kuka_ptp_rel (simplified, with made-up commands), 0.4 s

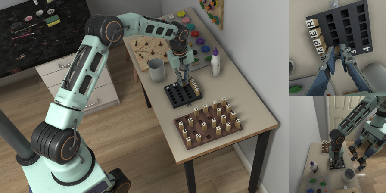R joints -28 59 -17 74 19 49 112, 607 184 53, 0 0 -100, -96 26 0, 13. Torso joints 316. Base. Camera 95 -621 1126, 23 60 -76, 83 -54 -17

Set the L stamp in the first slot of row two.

PTP_REL {A1 0.01, A2 -0.12, A3 0.04, A4 0.27, A5 0.06, A6 -0.35, A7 -0.08}
GRIP(28.1)
